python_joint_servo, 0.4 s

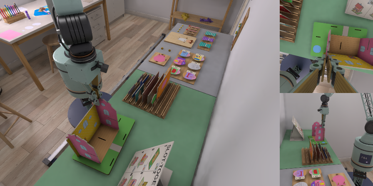R joints 98 20 124 1 35 -45, -43 -571 220, 1 0 -100, -80 -59 0, 3. Torso joints 72. Base. Camera -133 -1080 790, 37 57 -73, 85 -52 2
arm.servo_j([1.703, 0.351, 2.172, 0.015, 0.617, -0.781])
arm.gripper.move(0.003)
torso.move(0.072)
base.move(0.000, 0.000, 0.000)

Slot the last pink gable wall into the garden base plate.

arm.servo_j([1.701, 0.355, 2.181, 0.009, 0.598, -0.781])
arm.gripper.move(0.000)
